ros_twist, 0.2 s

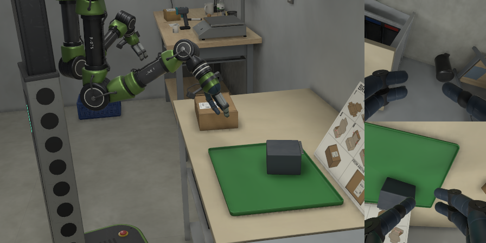R 419 -419 1021, 41 0 -91, 0 100 0, 27, tips 0 -23 146, 12 21 147, -12 21 147. L 414 421 1026, 39 1 -92, -1 100 1, 43, tips 0 30 129, 12 -30 130, -12 -30 131. Base. Camera -259 -1731 1589, 35 86 -38, 92 -39 -5

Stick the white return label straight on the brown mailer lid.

finished: true
